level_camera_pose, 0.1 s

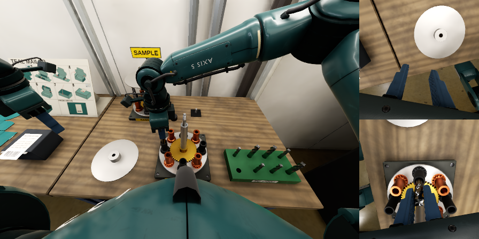R -61 333 255, -1 100 -1, -16 1 99, 16. L -359 258 225, 1 100 0, 85 0 -53, 36. Base. Camera 488, 0 72 69, 100 0 0
R485583314499600499484501599016 L410564306501600500585500447036 B500500500

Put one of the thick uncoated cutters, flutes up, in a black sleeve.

R485584314499600499484501599000
